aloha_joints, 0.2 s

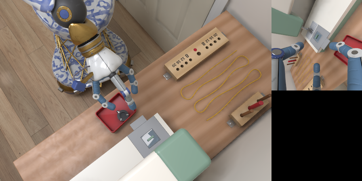R joints 69 39 93 121 90 -30 62, 595 59 179, 74 20 -65, -63 -16 -76, 68, tips 0 -43 147, 36 21 147, -36 21 147. Torso joints 398. Base. Camera 754 21 747, -29 12 -95, 38 92 0
[1.210, 0.688, 1.616, 2.119, 1.575, -0.527, 1.086, 0.48, 0.000, -0.043, 0.147, 0.036, 0.021, 0.147, -0.036, 0.021, 0.147, 0.398, 0.000, 0.000, 0.000]

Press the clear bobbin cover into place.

[1.232, 0.686, 1.637, 2.128, 1.589, -0.525, 1.076, 0.49, 0.000, -0.043, 0.147, 0.037, 0.021, 0.147, -0.037, 0.021, 0.147, 0.398, 0.000, 0.000, 0.000]
